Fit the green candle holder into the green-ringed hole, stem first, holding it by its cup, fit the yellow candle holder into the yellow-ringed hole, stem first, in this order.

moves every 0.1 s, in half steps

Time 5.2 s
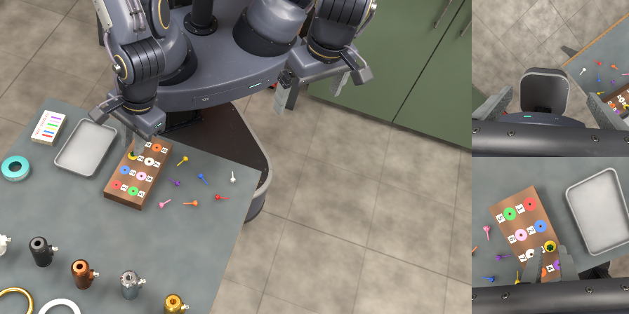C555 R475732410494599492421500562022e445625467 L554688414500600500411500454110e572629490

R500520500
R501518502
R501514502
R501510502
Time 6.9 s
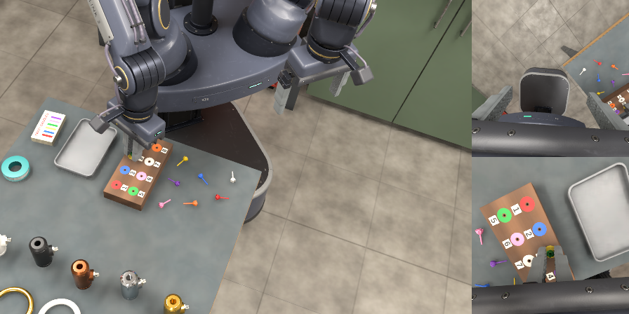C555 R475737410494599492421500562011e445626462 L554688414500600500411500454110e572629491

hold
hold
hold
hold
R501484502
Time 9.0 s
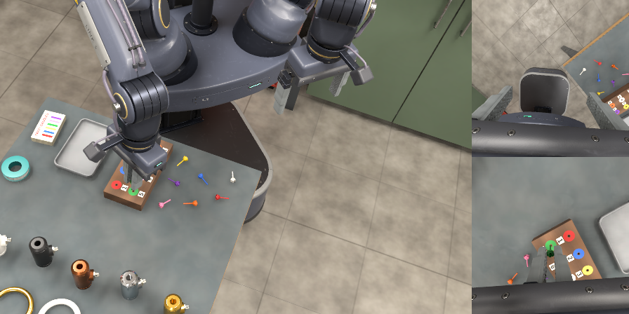C555 R478729389493599492427500568010e446630449 L554688414500600500411500454110e572629491

R501498504503500495500
R501496504508500492500
R501496502511500489500e487508491
R502496501511500487500
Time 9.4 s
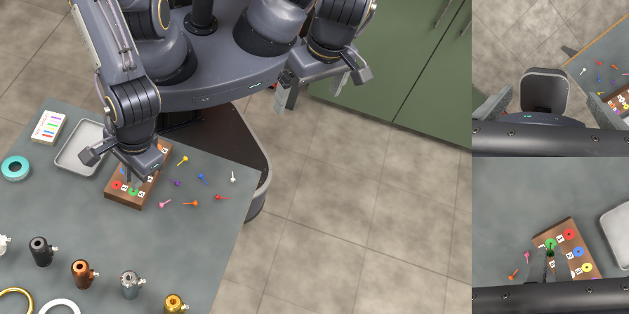C555 R478729389499600498427500568010e444631449 L554688414500600500411500454110e572629491

R501496504511500489500
R501496504508500492500
hold
R501498502
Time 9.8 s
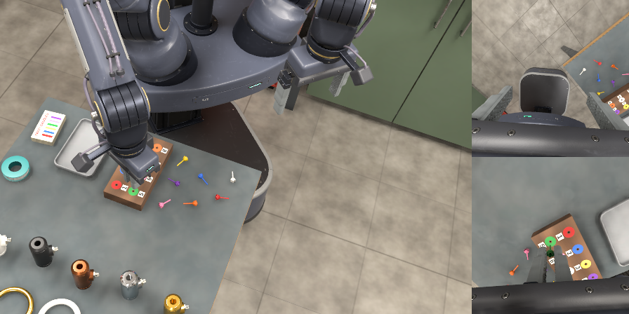C555 R478729389504600503427501568010e443632448 L554688414500600500411500454110e572629491

R501498502500500500500
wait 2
R501500502
R501504502
R501508502
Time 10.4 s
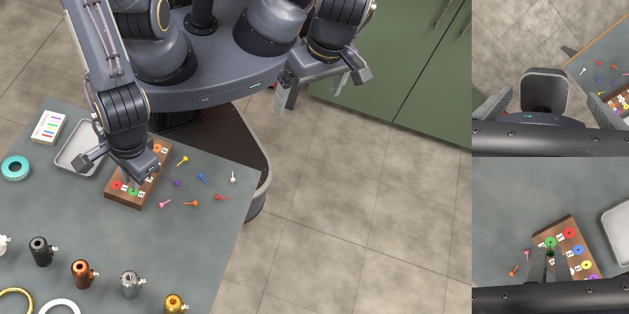C555 R478730389504600503427501568010e443632447 L554688414500600500411500454110e572629491

R501510502
R501508502
R501506502
R501506502
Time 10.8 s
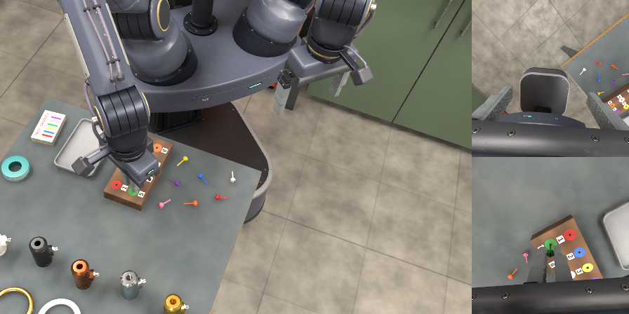C555 R478731389504600503427501568010e443633446 L554688414500600500411500454110e572629491

R501506504
R501508504
R501508502
R501510502
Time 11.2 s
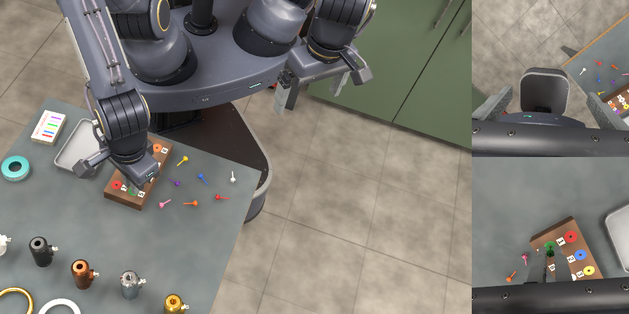C555 R478734389504600503427501568010e443633445 L554688414500600500411500454110e572629491

R501508502
R501508502
R501508502
R501508502
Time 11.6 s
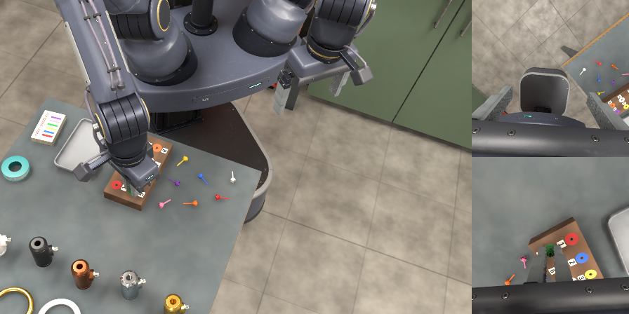C555 R478736389504600503427501568010e443634444 L554688414500600500411500454110e572629491

R501508502
hold
hold
hold
R501498502500500500512
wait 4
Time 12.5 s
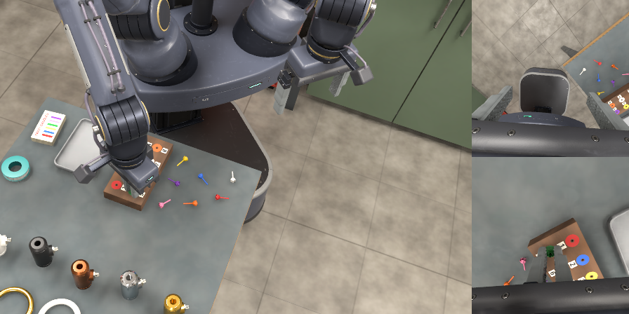C555 R478737389504600504427501568010e443634443 L554688414500600500411500454110e572629491

hold
hold
hold
hold
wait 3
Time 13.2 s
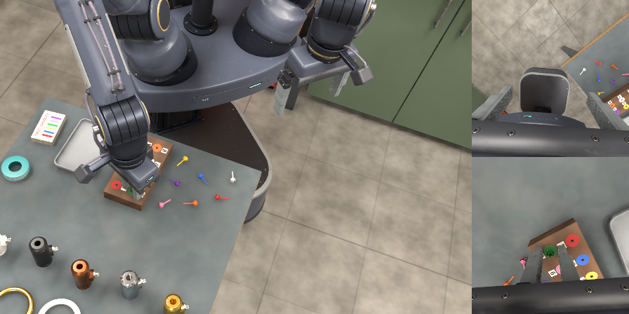C555 R478737389504600504427501568022e443634443 L554688414500600500411500454110e572629491

R501482504
R504468507498500501500
R521468525493500506500
R541476545489500511500
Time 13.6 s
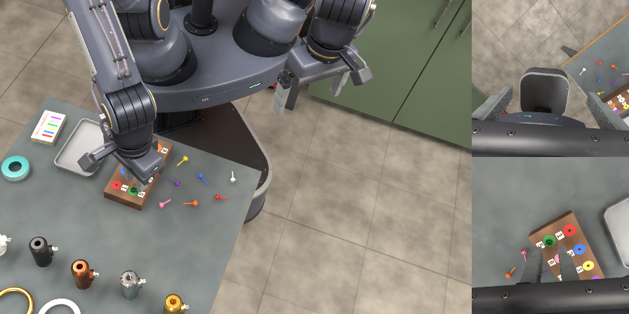C555 R481732392502600501427501568022e444632447 L554688414500600500411500454110e572629491

R560486563484500517500
R569494573480500520500
R574498577478500520500
R569500573480500518500
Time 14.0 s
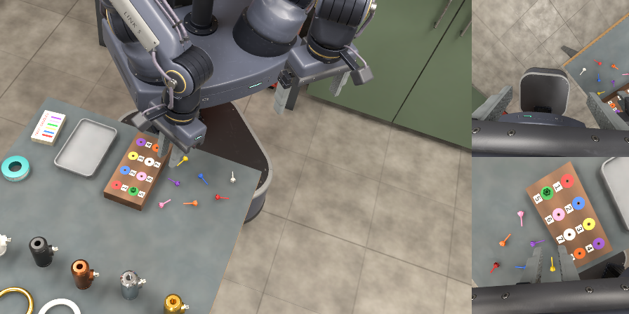C555 R495731406488598486427500568022e448629451 L554688414500600500411500454110e572629491

R555516560485500514500
R539532544492500508500
R521534525497502503500
R510526514e513512470
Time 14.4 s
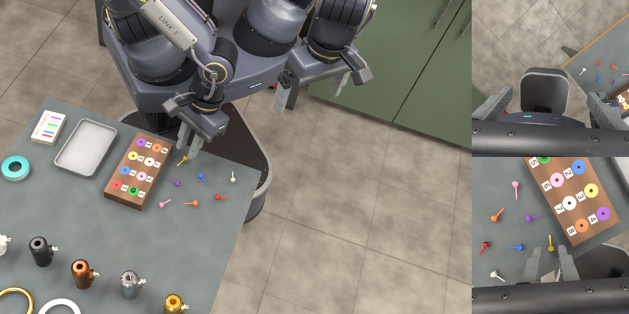C555 R502737414482596481427500568022e454630444 L554688414500600500411500454110e572629491

R504516507500500500500
R501508502
R501502502
R501500502
hold
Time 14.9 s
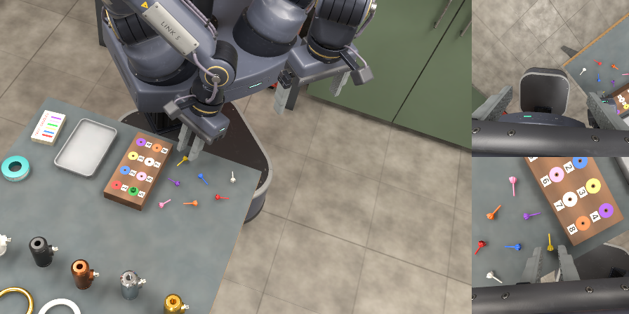C555 R503738414482597481427500568022e455631441 L554688414500600500411500454110e572629491

hold
R501508502
R501518504
R501520504
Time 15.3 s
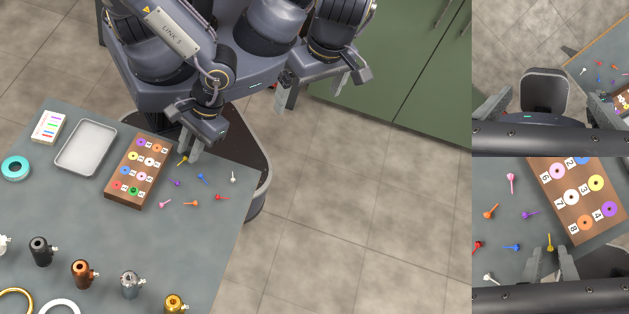C555 R503741414482597481427500568022e456632440 L554688414500600500411500454110e572629491

R501514502
R501508502
R501504502
hold
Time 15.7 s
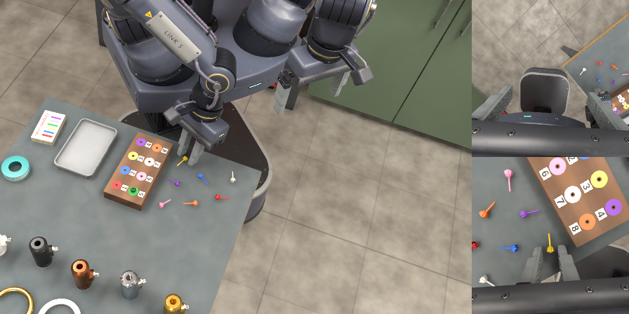C555 R503743414482597481427500568022e457633438 L554688414500600500411500454110e572629491

hold
R499500502500500500497
hold
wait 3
R500500500500500500497
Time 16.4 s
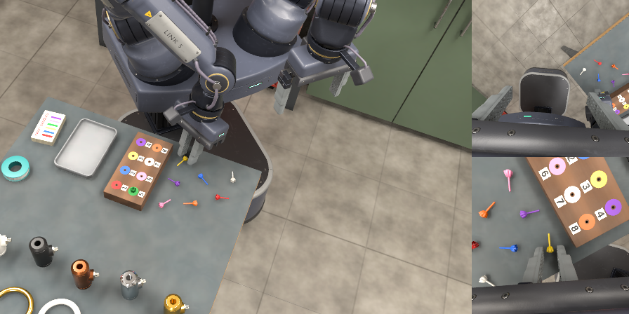C555 R503743415482597481427500568016e457633438 L554688414500600500411500454110e572629491

hold
R500500500500500500497
hold
R501500502500500500497
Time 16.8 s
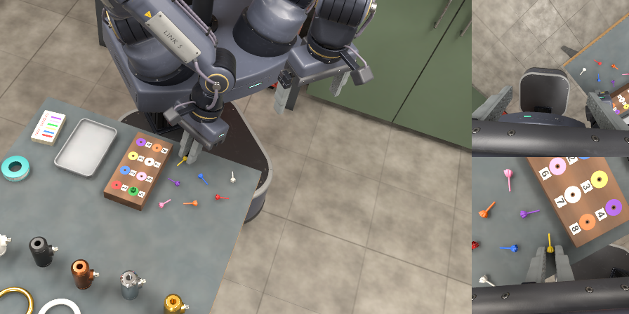C555 R503743414483597481427500568011e457633438 L554688414500600500411500454110e572629491

hold
R499500502500500500497
hold
hold
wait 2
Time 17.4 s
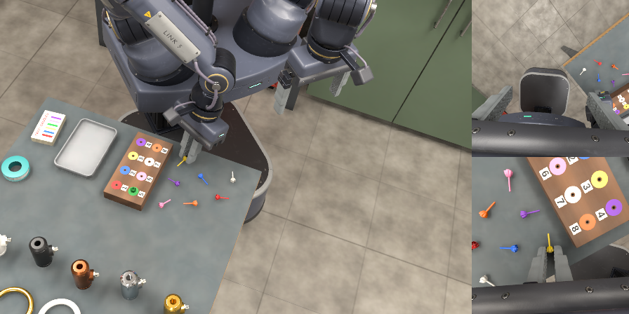C555 R503743414483597481427500568011e457633438 L554688414500600500411500454110e572629491

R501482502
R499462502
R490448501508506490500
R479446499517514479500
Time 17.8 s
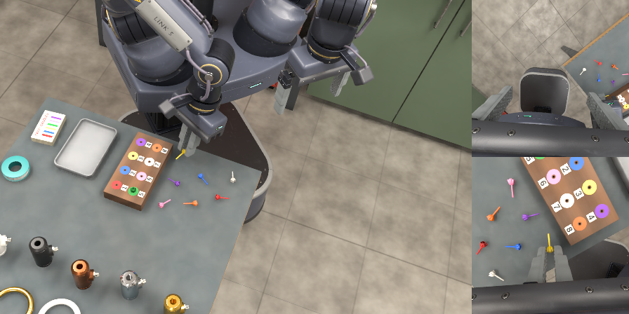C555 R501735414487598486429501570011e453630444 L555688414500600500411500454110e572629491

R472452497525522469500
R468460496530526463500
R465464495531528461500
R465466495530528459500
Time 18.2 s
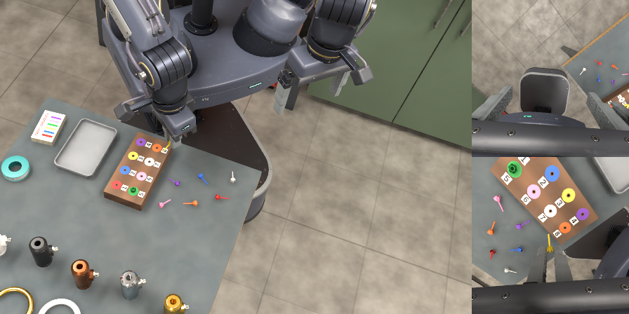C555 R494727413513599506444502583011e445627460 L554688414500600500411500454110e572629491

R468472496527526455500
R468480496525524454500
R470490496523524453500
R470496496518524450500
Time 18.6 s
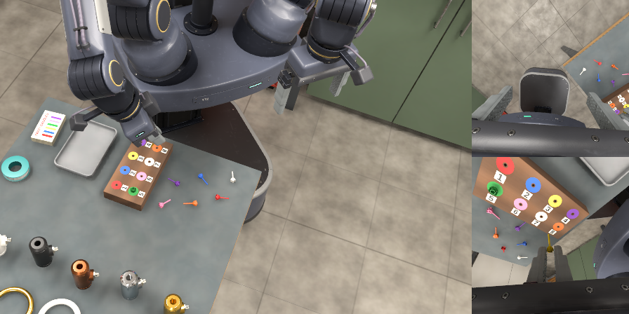C555 R488723412543589517459502591011e445626464 L554688414500600500411500454110e572629491

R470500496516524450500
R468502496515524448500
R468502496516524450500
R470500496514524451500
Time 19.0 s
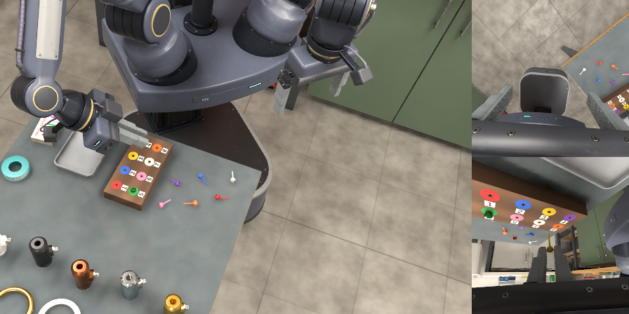C555 R480724411578561514480503598011e441629456 L554688414500600500411500454110e572629491

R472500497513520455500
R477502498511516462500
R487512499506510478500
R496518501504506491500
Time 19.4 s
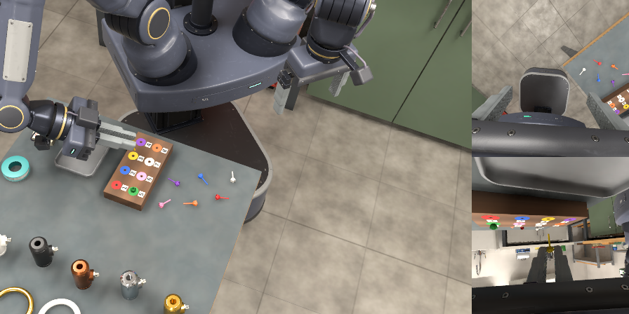C555 R476726410591541509490501600011e434636448 L554688414500600500411500454110e572629491

R501516504e483514490
R501508502e489508497
R499502502
hold
hold
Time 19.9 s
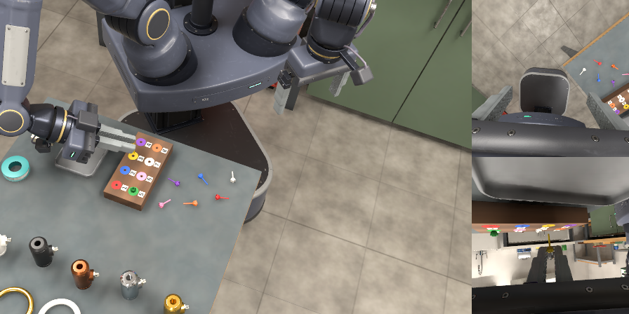C555 R476728410591541508491500600011e432638446 L554688414500600500411500454110e572629491

R501498504499500504500
R501498502499500511500
R501496502498500515500
R501496502498500515500
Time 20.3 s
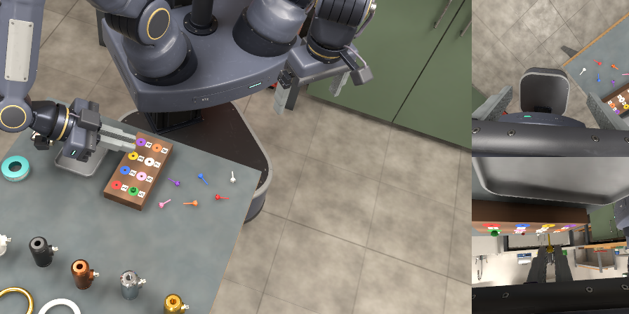C555 R476727410588547508491500600011e434636449 L554688414500600500411500454110e572629491

R501496504497500513500
R501496504499500511500
hold
hold
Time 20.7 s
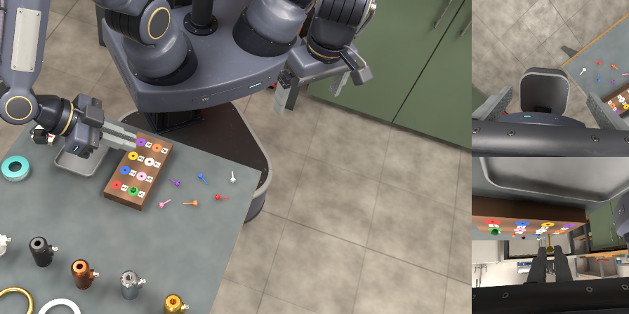C555 R476727410584553508491500600011e436633452 L554688414500600500411500454110e572629491

hold
R501502502
R501506502502500499500
R501510502
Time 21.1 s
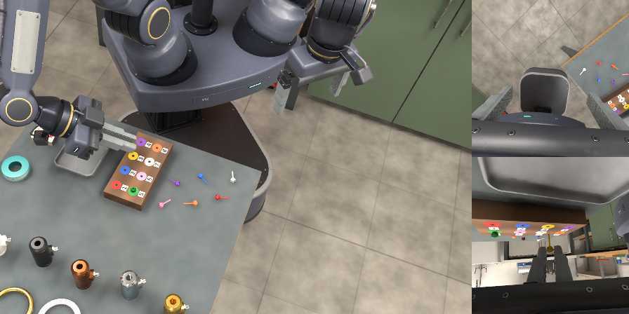C555 R476728410585553508491499600011e436634451 L554688414500600500411500454110e572629491

R502510501502500501500
R502508501502500501500
R501506502
R499506502
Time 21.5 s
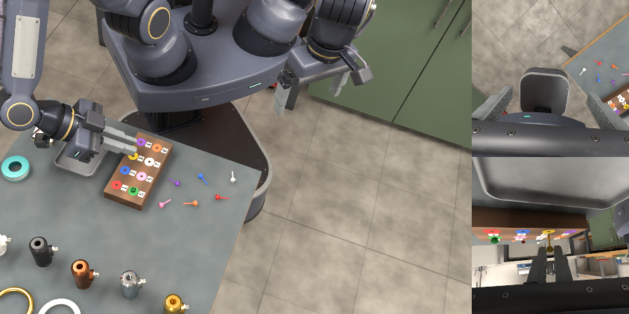C555 R476730410584553509491498600011e435635449 L554688414500600500411500454110e572629491

R501506504
R501508504
R501508502
R501508502
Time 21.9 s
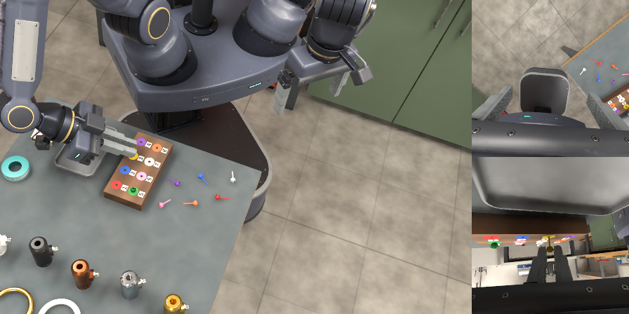C555 R476732410584553509491498600011e434636448 L554688414500600500411500454110e572629491

R501508502
R501508502
R501508502
R501510502
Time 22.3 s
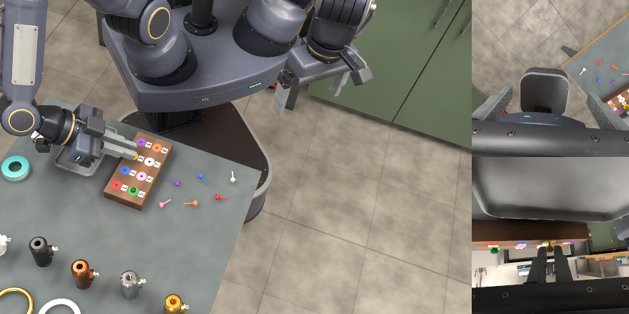C555 R476734410584553509491498600011e433637447 L554688414500600500411500454110e572629491

R501510502
hold
hold
R501500504500500500511
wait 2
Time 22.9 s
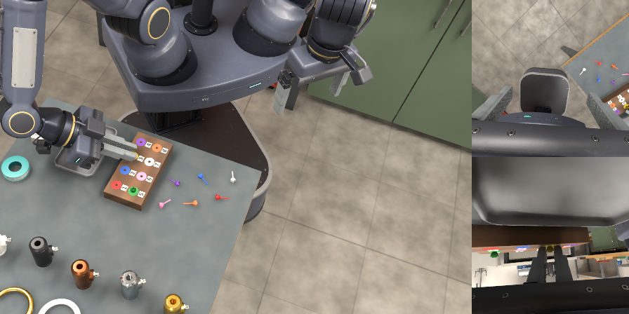C555 R476735410584553509491498600011e433638446 L554688414500600500411500454110e572629491

hold
hold
hold
R501498502
R501486502
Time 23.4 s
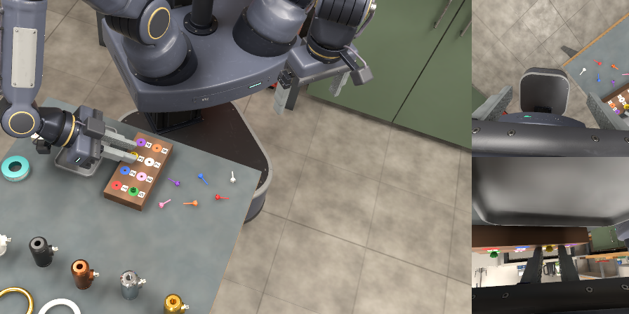C555 R476735410585553509491498600022e433638446 L554688414500600500411500454110e572629491

R501470502
R492450500
R479438499
R467432499
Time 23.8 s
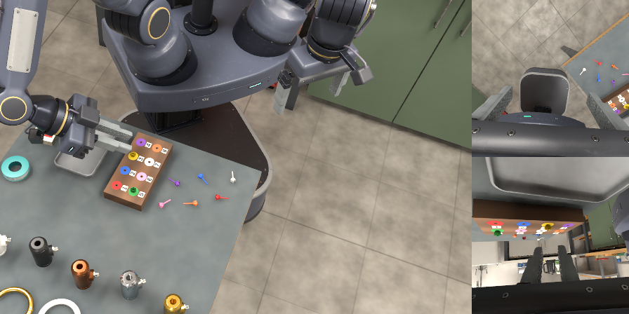C555 R473724409584553509491498600022e436633451 L554688414500600500411500454110e572629491

R460432498
R469446500
R482464501
R490480501
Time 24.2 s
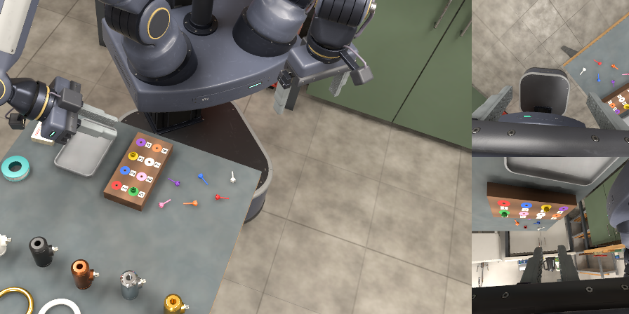C555 R467715409584553509491498600022e439630457 L554688414500600500411500454110e572629491

hold
R499496502
hold
hold
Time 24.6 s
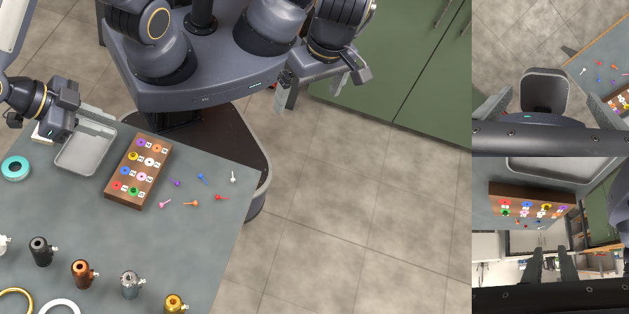C555 R467714409584553509491498600022e439630457 L554688414500600500411500454110e572629491

hold
hold
hold
hold
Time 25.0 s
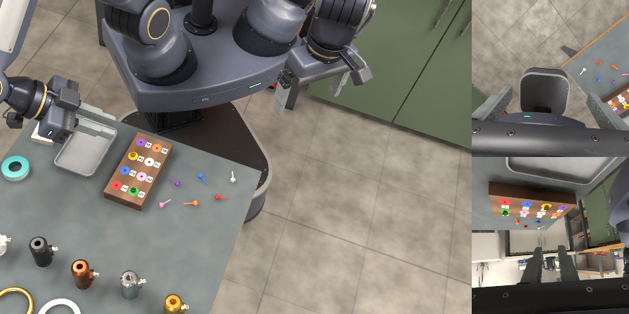C555 R467714409584553509491498600022e439630457 L554688414500600500411500454110e572629491

done
